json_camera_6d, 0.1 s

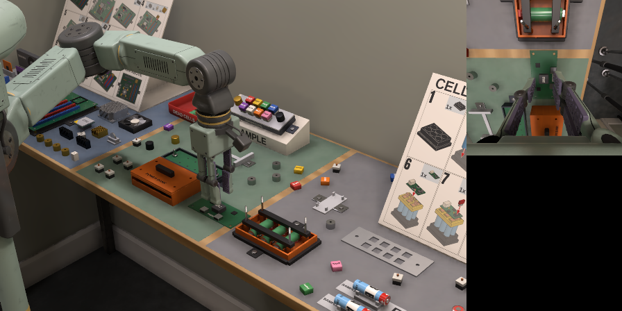R -27 64 1519, 5 87 49, -70 38 -60, 32. Base. Camera 856, -5 -87 -49
{"arm": {"position": [-0.027, 0.064, 1.519], "rotation": [0.708, 0.311, -0.634, -0.704, 0.377, -0.601], "gripper": 0.032}, "base": [0.000, 0.000, 0.000]}

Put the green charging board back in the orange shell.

{"arm": {"position": [-0.031, 0.067, 1.525], "rotation": [0.708, 0.316, -0.632, -0.705, 0.376, -0.602], "gripper": 0.032}, "base": [0.000, 0.000, 0.000]}
